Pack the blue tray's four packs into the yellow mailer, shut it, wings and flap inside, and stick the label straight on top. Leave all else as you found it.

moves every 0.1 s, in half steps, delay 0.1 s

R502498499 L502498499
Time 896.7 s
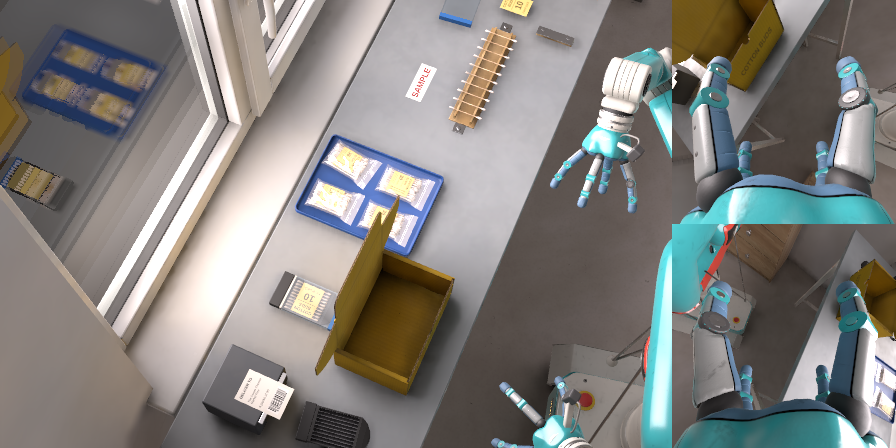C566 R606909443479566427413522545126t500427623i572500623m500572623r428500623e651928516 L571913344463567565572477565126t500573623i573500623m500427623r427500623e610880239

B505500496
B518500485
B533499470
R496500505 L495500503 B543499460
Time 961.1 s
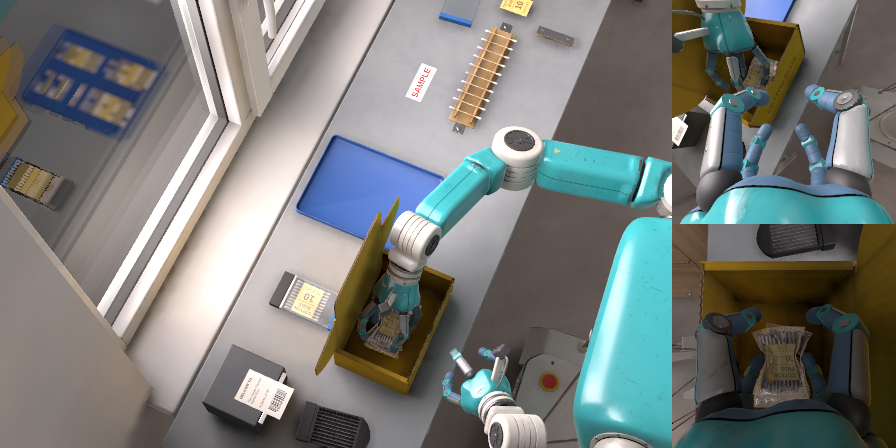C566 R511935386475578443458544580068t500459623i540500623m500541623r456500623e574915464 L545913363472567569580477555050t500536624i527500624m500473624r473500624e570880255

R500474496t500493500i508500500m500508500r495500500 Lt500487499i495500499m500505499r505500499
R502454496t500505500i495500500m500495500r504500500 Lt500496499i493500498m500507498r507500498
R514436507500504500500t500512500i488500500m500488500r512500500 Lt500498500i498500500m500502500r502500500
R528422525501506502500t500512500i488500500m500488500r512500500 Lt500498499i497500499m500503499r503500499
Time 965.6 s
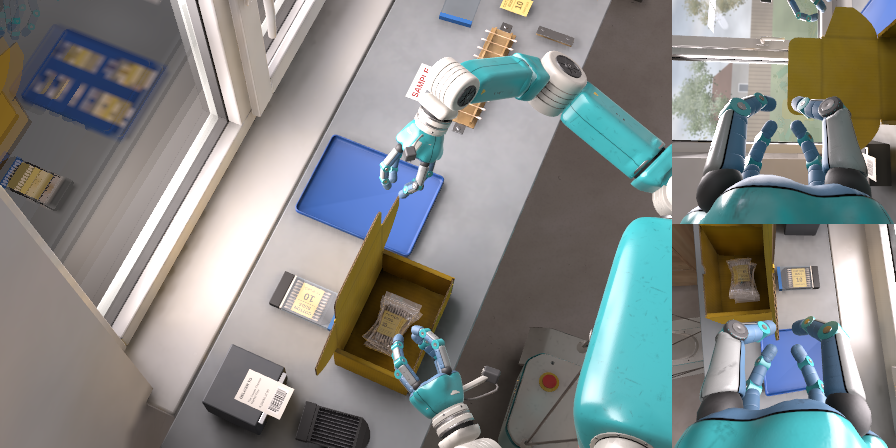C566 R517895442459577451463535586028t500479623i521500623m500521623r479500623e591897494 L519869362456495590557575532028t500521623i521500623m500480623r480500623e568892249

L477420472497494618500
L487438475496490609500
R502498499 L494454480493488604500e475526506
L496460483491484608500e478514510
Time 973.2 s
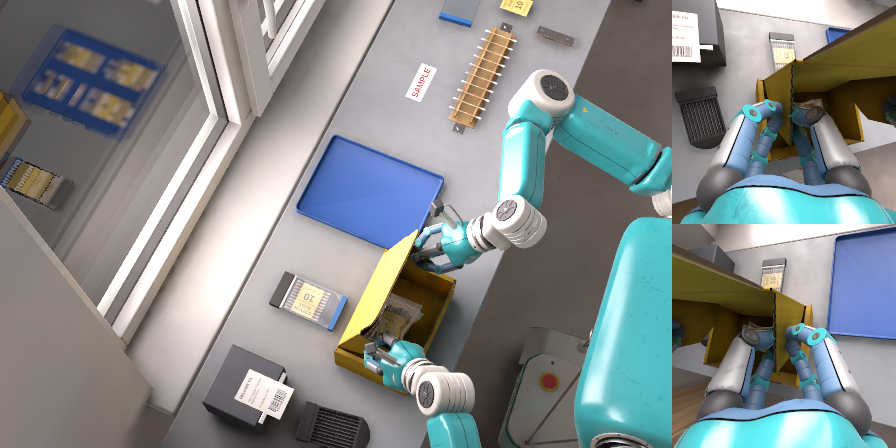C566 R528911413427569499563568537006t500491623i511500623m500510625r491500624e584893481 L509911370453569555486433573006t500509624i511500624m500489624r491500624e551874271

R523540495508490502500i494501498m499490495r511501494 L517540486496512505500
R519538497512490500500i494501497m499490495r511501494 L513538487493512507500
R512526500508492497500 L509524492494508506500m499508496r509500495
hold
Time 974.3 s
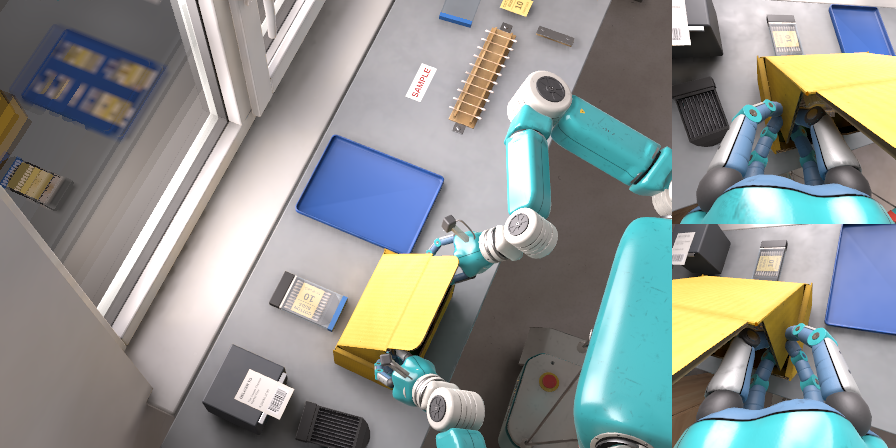C566 R533920412427568498560565546008t500489623i511500623m500511624r490500624e584897483 L513920367453568556496435576005t500508624i510500624m500490624r491500623e552878267

Rt500496500i505500500m500505500r496500500 Lm499508497
R500498500t500491499i510500500m500511499r488500499 Lm499508497
Rt500493500i506500500m500508499r491500499 Lm498507496
Rm500505499r494500499 Lm498507496
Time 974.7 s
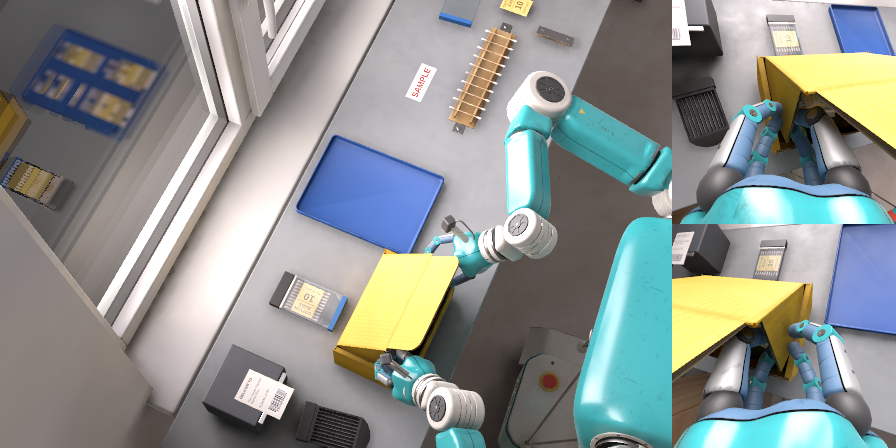C566 R533920412427568498560565546023t500482623i518500623m500519623r482500623e584897483 L513920367453568556496435576005t500508624i510500624m500490624r491500623e552878267

Rm500501500 Lm498507496
Li493500497m498507497
Lm498507497
R504494500 Lm498507497
R514484496 Lm498507497
R526468488 Lm498507497
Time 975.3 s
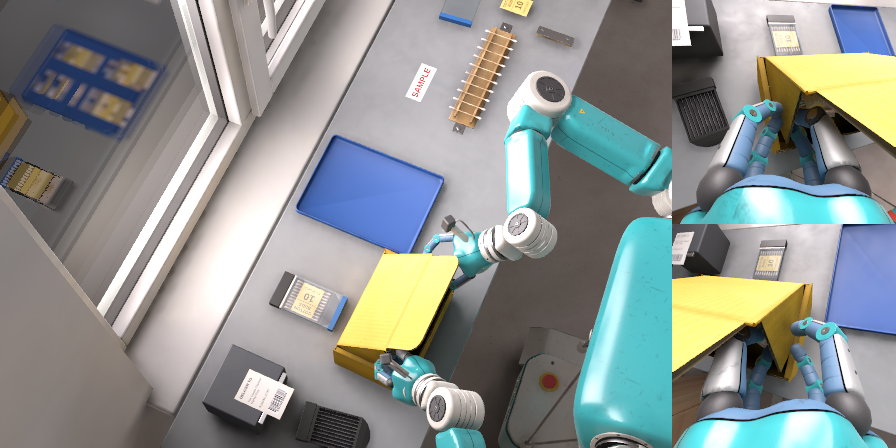C566 R533920412427568498560565546026t500480623i519500623m500520623r481500623e584896483 L513920367453568556496435576005t500508624i510500624m500490624r491500623e552878267

R539454482 Lm498507497
R544450484500498500500t500497500i503500500m500502500r497500500 Lm498507497
R541466497491486501500 Lm498507497
R533484514479470501500 Lm498507497
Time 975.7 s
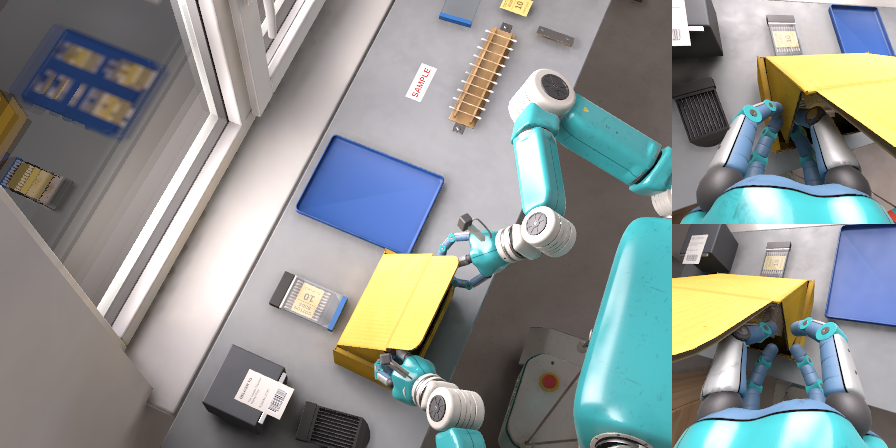C566 R541911408427568496559566547028t500479623i520500623m500520623r480500623e585891483 L513920367453568556496435576005t500508624i510500624m500490624r491500623e552878267

R523494521469458501500 Lm498507497
R513492513465452501500m500501500 Lm498507497
R508486512465450501500 Lm498507497
R501478513464448504500 Lm498507497
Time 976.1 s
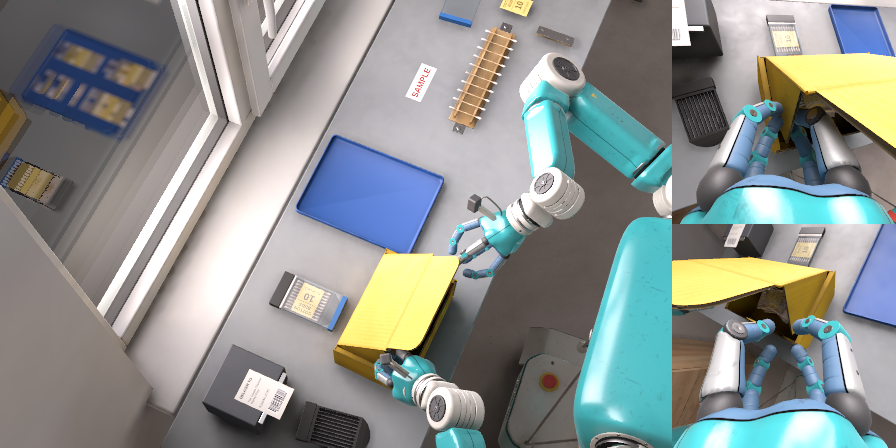C566 R545909411432563464545576547031t500477623i522500623m500522623r478500623e592902497 L513920367453568556496435576005t500508624i510500624m500490624r491500623e552878267

R498472516464448504500 Lm498507497
R493466519463450502500 Lm498507497
R489460516463448502500 Lm498507497
R487458513464450504500 Lm498507497
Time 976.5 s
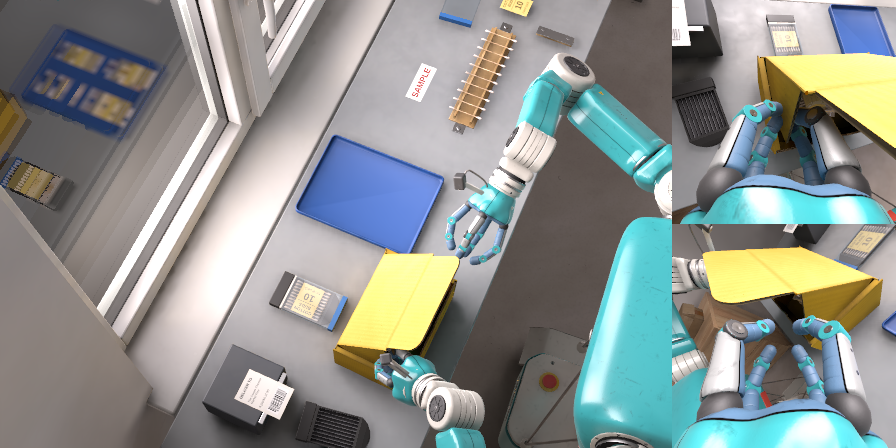C566 R545902415455544423525590537031t500477623i522500623m500522623r478500623e600922505 L513920367453568556496435576005t500508624i510500624m500490624r491500623e552878267

R482460502467454504500 Lm498507497
R480468487474462505500 Li494500497m498507497
R481482470485476503500 Lt499494497m498507497
R483492459494490502500t500505500i496500500m500496500r504500500 Lt499494497m498507497
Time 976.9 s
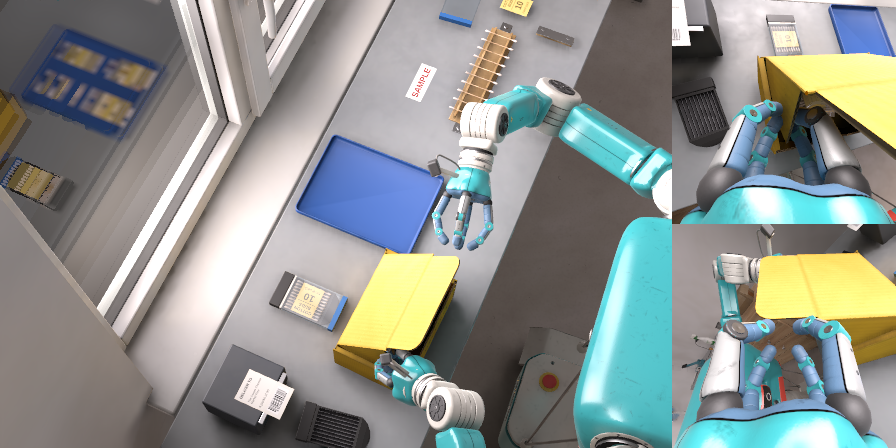C566 R542895414479525406514596523031t500477623i522500623m500522623r478500623e595930499 L513920367453568556496435576005t500508624i510500624m500490624r491500623e552878267

R484496460t500506500m500495500r505500500 Lt499494497m498507497
R486496466t500506500i496500500m500495500r505500500 Lt499494497m498507497
R493498478t500506500i495500500m500495500r505500500 Lt499494497m498507497
Rt500506500i495500500m500495500r505500500 Lm498507496
